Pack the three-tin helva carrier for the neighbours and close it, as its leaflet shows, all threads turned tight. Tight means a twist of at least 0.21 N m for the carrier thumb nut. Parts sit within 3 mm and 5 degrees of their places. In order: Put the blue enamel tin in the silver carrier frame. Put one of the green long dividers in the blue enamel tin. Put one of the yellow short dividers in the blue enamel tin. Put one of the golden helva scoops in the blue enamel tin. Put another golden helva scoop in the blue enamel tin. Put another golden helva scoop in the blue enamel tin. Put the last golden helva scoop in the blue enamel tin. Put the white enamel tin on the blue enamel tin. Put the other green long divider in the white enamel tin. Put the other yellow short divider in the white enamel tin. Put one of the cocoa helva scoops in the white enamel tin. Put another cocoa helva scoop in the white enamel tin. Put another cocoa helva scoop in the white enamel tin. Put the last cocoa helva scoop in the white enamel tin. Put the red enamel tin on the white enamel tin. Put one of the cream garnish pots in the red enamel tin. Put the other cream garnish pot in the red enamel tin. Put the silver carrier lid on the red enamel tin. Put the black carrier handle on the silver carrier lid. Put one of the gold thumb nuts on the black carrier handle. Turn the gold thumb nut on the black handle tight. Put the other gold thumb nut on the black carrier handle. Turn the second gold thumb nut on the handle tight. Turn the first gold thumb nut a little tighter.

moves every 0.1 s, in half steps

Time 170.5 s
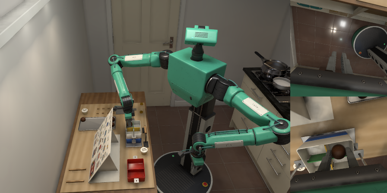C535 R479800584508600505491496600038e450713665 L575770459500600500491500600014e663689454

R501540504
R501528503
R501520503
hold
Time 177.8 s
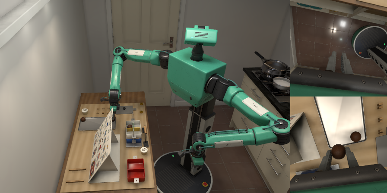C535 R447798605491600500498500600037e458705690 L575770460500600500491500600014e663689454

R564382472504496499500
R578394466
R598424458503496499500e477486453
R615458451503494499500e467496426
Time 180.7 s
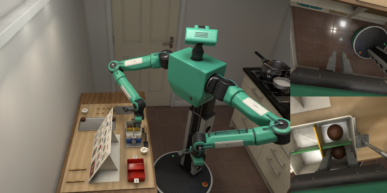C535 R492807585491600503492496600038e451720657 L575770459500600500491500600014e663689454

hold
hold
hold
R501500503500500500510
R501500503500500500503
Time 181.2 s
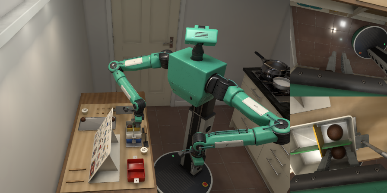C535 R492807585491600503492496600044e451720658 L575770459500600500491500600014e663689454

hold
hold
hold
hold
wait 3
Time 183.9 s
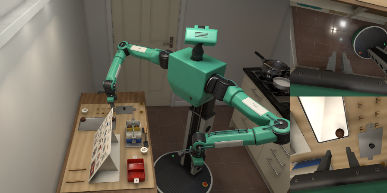C535 R444793621509600500498500600040e465700702 L575770460500600500491500600014e663689454

R485560514
R493542508
R499520504
R501506503
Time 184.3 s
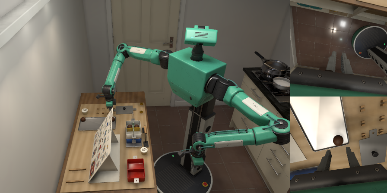C535 R442803623508600500498500600040e464703700 L575770460500600500491500600014e663689454

hold
hold
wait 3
R503498499
hold
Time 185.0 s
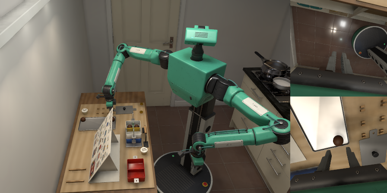C535 R442803623508600500498500600040e464703700 L575770460500600500491500600014e663689454

hold
hold
R501520503498500499504
R501546503
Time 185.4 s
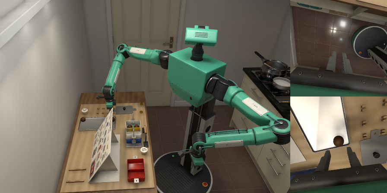C535 R442806623508600500498500600044e463704699 L575770460500600500491500600014e663689454

R501564503501500498500
R501568503
R501558503
R502542501
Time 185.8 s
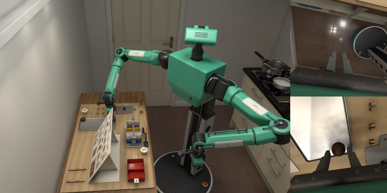C535 R442820623509600500498500600044e461709694 L574770459500600500491500600014e663689454

R502520501
hold
hold
R502498501
R502498501500500500497
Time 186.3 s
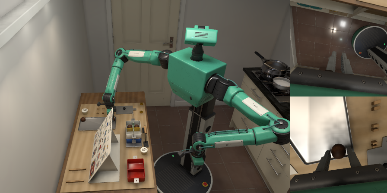C535 R442821623509600500498500600044e461710693 L575770460500600500491500600014e663689454

R502498501500500500496
hold
R502498501500500500497
hold
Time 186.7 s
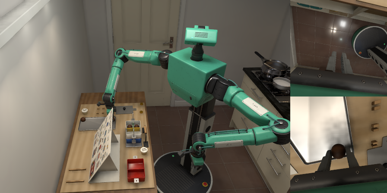C535 R442821622509600500498500600038e461710693 L575770460500600500491500600014e663689454

R499500502500500500497
hold
hold
R502498501500500500496
R502498501500500500509
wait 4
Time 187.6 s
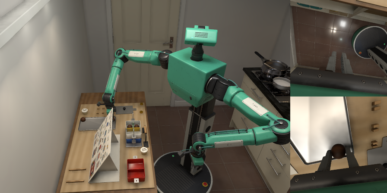C535 R442821622509600500498500600037e461710693 L575770460500600500491500600014e663689454

R502476501e501488504
R504450499e504476514
R519424493e509470524
R537412482e511474525
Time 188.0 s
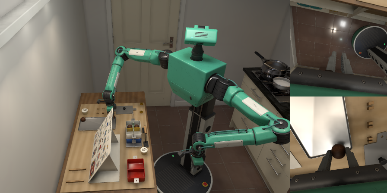C535 R443812622509600500498500600037e462706696 L575770460500600500491500600014e663689454

R560408469498498499500e508474520
R579414458498496499500
R589420451498496499500
R591426445498496499500
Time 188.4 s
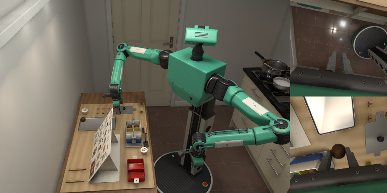C535 R458794614509600499496501600037e463702699 L575770460500600500491500600014e663689454

R587436433
R578444420498496499500
R565456401498496499500e450504406
R552470389498496499500e447504384
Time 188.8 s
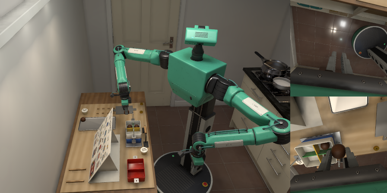C535 R475782597509600498494502600037e456703686 L575770460500600500491500600014e663689454

R536486381498496499500
R525500384
R517516401
R514526425
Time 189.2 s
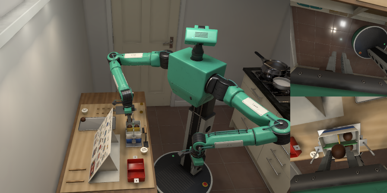C535 R480782572509600498492502600037e448706660 L575770459500600500491500600014e663689454

R507534458496498501500
R503534484
R501522498498500499500
R501508503
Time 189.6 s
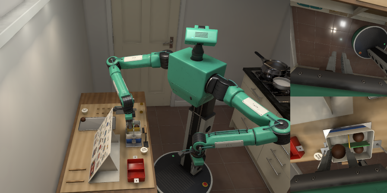C535 R482788566509600497491504600037e448711654 L575770459500600500491500600014e663689454

hold
hold
hold
hold
R499498504
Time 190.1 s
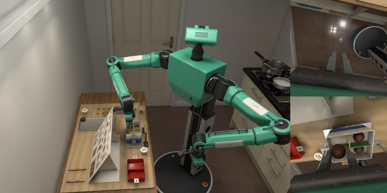C535 R482789566510599497491504600037e448711654 L575770459500600500491500600014e663689454

R498498506
hold
hold
hold
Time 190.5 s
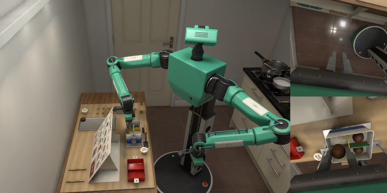C535 R481789567510599497491504600037e448711654 L575770459500600500491500600014e663689454

R501520503
R501544503
R501558503e503522484
R502558501
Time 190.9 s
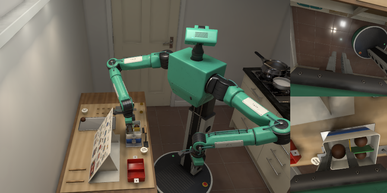C535 R481798566509600497491504600037e449714653 L575770459500600500491500600014e663689454

R500550500
R502540501
R500530500
R501520503
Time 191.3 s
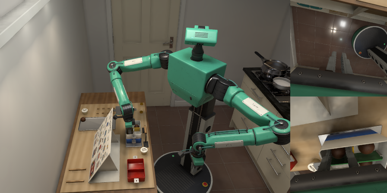C535 R481807566510599497491504600037e449718651 L575770459500600500491500600014e663689454

R501510503
hold
hold
hold
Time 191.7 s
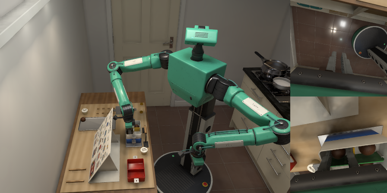C535 R481807566509600497491504600037e450719650 L575770459500600500491500600014e663689454

R501500503500500500510
R501500503500500500503
hold
hold
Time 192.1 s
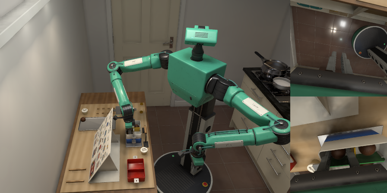C535 R481807566510599497491504600040e450719650 L575770459500600500491500600014e663689454

hold
hold
hold
R499474502
R499448504
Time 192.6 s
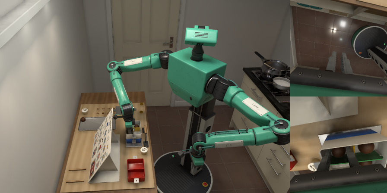C535 R481804566509600497491504600040e449718651 L575770459500600500491500600014e663689454

R493424517
R484418537
R464440573499500502500
R447474605501502503500
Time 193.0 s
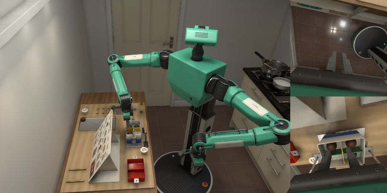C535 R476790576508600497491504600040e449710662 L575770459500600500491500600014e663689454

R440498621501502504500e529472620
R438508623501502504500e537474615
R438512621501502504500e543474608
R437512618502502507500
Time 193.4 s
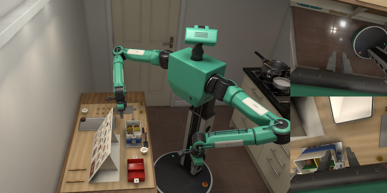C535 R462792602505600497493503600040e457704688 L575770460500600500491500600014e663689454

R429510612502502507500
R417510602502504507500
R400510581502504507500
R384510560501502509500
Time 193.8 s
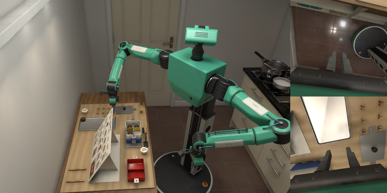C535 R443794621500600498495502600040e466701703 L575770460500600500491500600014e663689454

R373508531501502509500
R369506508502504507500
R367504495502504507500e465506447
R366504491502502507500e461506437
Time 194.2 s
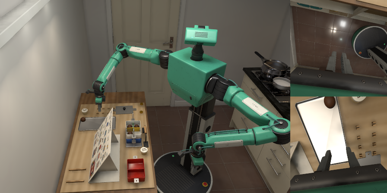C535 R414796624495600499497501600040e462702698 L575770459500600500491500600014e663689454

R370504488501502509500e461512431
R376508488502502507500e463518425
R390512490e468520424
R409516490501500504500
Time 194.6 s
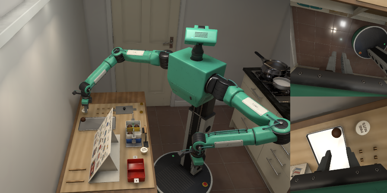C535 R389799622492600500498500600040e455705683 L575770460500600500491500600014e663689454

R437522492
R462524494
R484516497
hold
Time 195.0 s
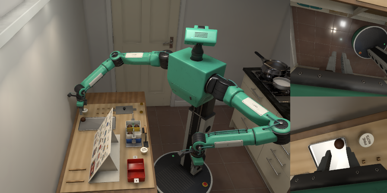C535 R381803621491600500498500600040e452709675 L575770460500600500491500600014e663689454

R503498499
hold
hold
hold
R503498499
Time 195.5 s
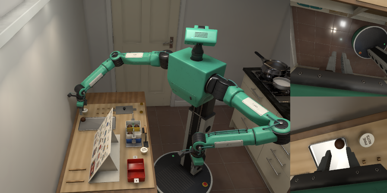C535 R381803620491600500498500600040e452709675 L575770460500600500491500600014e663689454

hold
R503498499
hold
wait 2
R503520503500500500507
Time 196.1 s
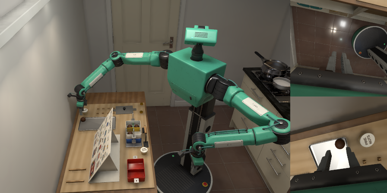C535 R382803620491600500498500600040e452709674 L575770460500600500491500600014e663689454

R503544505
R503564505
R501568503
R503558503
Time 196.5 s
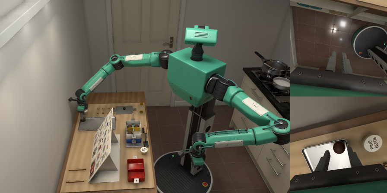C535 R382815621491600500498500600047e452715670 L575770460500600500491500600014e663689454

R503540503
R503520503
hold
R502498501
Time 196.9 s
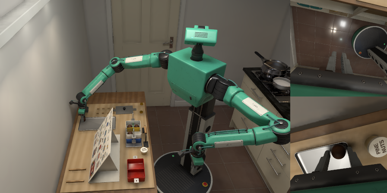C535 R382821621491600500498500600047e452719668 L575770460500600500491500600014e663689454

hold
R502498501500500500497
R502498501500500500496
hold
R502496501500500500497
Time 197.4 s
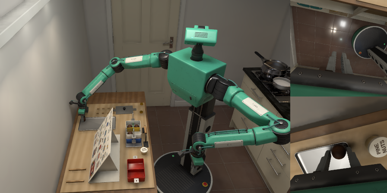C535 R382821621491600500498500600043e452719668 L575770460500600500491500600014e663689454

hold
R502498501500500500497
hold
R502498501500500500497
hold
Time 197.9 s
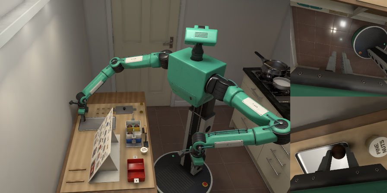C535 R382821621491600500498500600037e452719667 L575770460500600500491500600014e663689454

hold
R502498501500500500496
R502498501500500500509
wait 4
R501472503
R506446500
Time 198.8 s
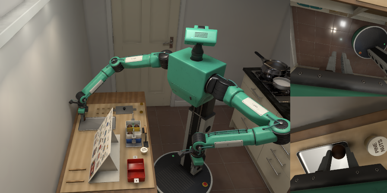C535 R382818621491600500498500600037e452718668 L575770460500600500491500600014e663689454

R528422497
R559416492
R590420487498500499500e517446571
R613432482e518454562
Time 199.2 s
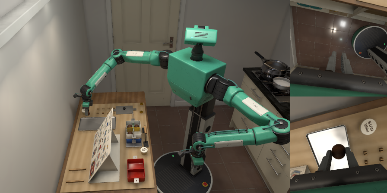C535 R396801619491600499498500600037e454707681 L575770460500600500491500600014e663689454

R624440479
R627446478499498497500
R627448478
R627448476498496499500
